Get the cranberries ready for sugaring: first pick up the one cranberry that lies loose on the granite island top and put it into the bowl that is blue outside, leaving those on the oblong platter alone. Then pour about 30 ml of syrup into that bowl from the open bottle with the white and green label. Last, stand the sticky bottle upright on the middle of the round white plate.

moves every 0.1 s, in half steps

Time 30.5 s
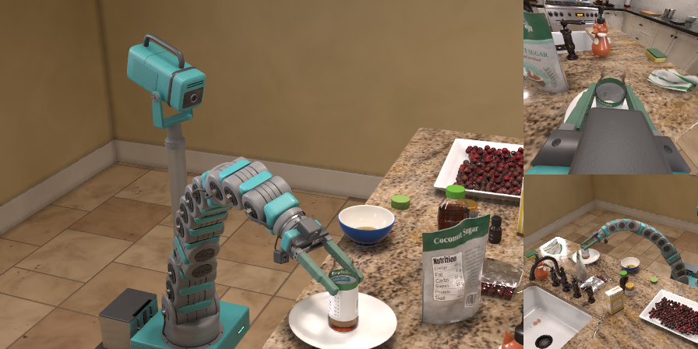C524 R532687548559538428423500437053e465683649

hold
hold
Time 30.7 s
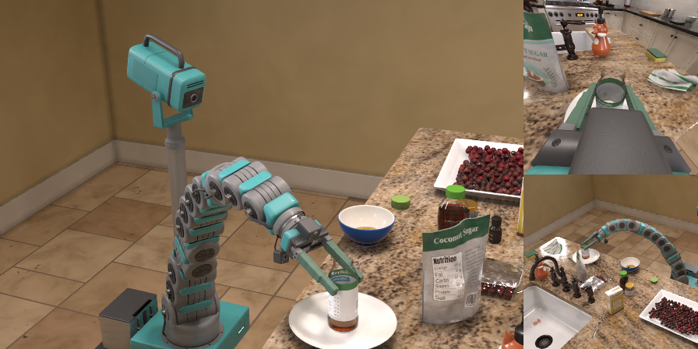C524 R532687548559538428423500437053e465683649

R499496502498500499527
hold
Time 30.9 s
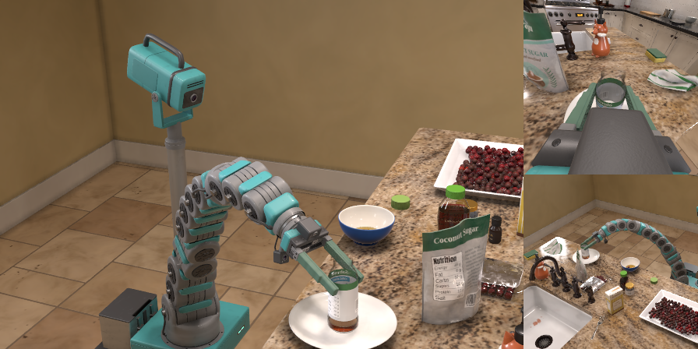C524 R532687548559537428423500437053e465683649

hold
hold
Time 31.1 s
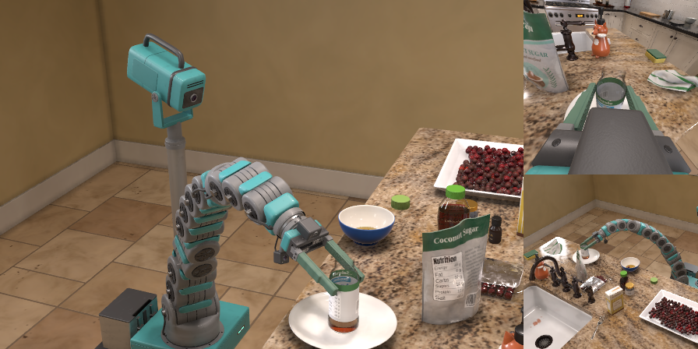C524 R532687548559537428423500437061e465683650

hold
hold
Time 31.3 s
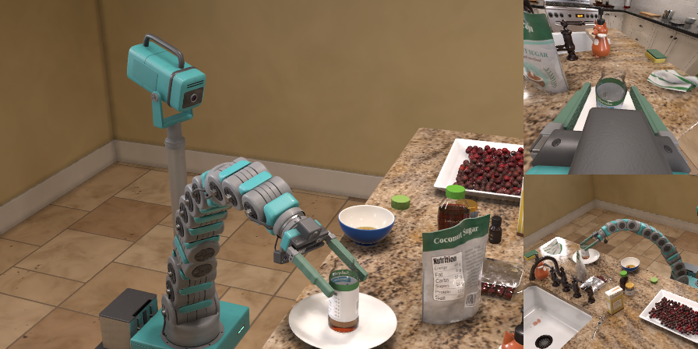C524 R532687548559537428423500437079e465683650

hold
hold
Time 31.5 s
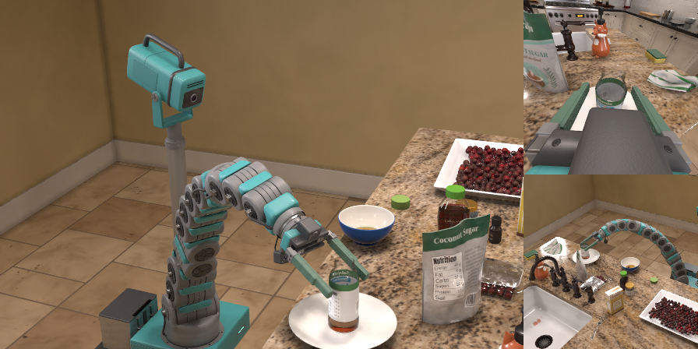C524 R532687548559537428423500437080e465683650

R488490515
R475480531
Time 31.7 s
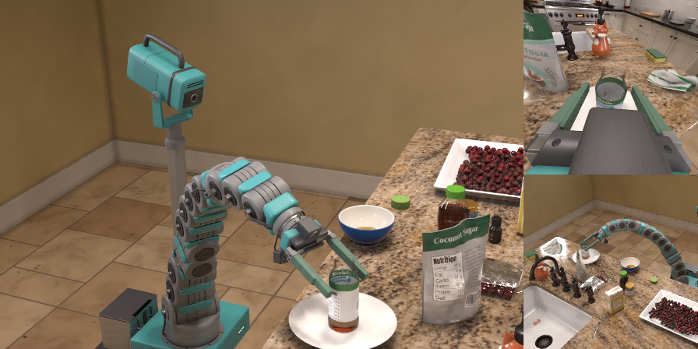C524 R531687549559537428423500437080e464682651

R462466550
R453460560
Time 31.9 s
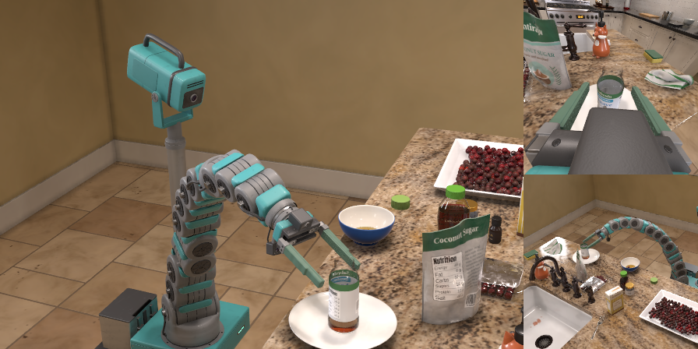C524 R527683554559536428423500437080e461679656

R450460563502500501500
R452458562
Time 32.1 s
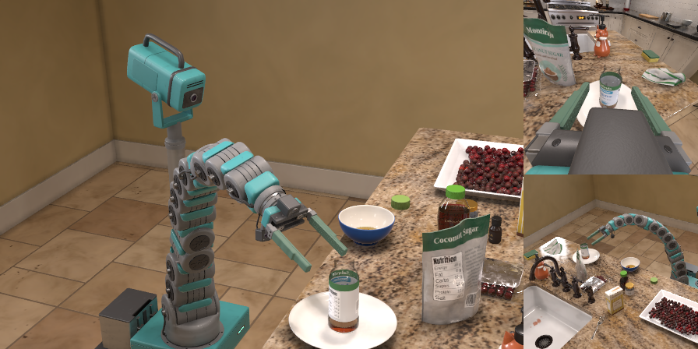C524 R521679561559537428423500437080e456675663

R463470546
R476480529
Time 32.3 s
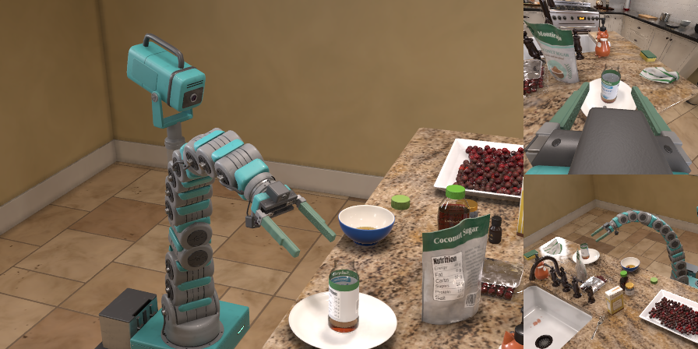C524 R517675566559537428423500437080e452673668

R488492513
hold
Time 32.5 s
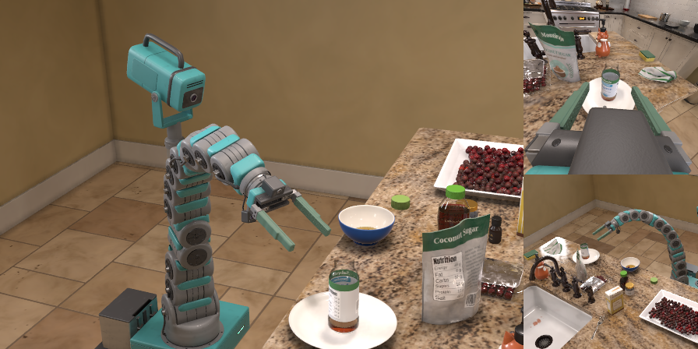C524 R515674568559537428423500437080e451672670

hold
R500498500
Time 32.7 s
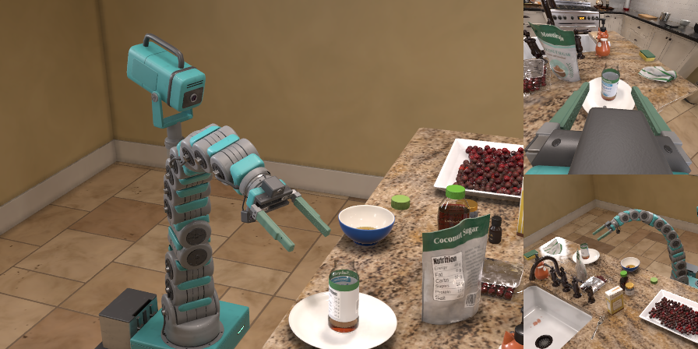C524 R515674568559537428423500437080e451672669

hold
hold
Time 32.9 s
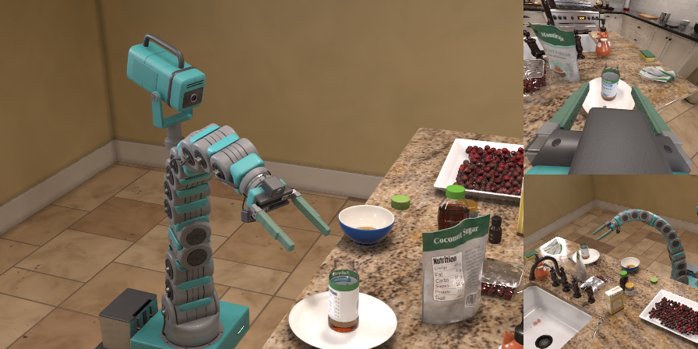C524 R516674568559537428423500437080e451672669

R498500499
hold
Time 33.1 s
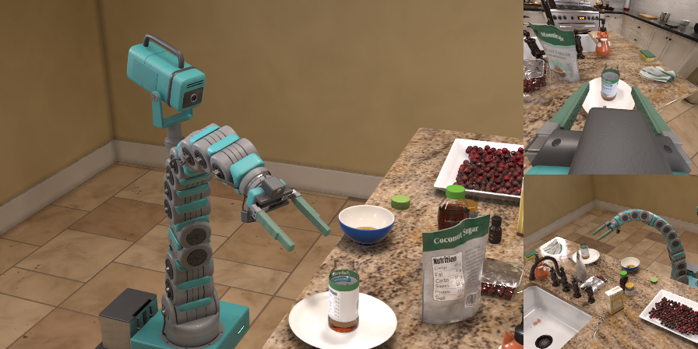C524 R515674568559537428423500437080e451672669

hold
hold
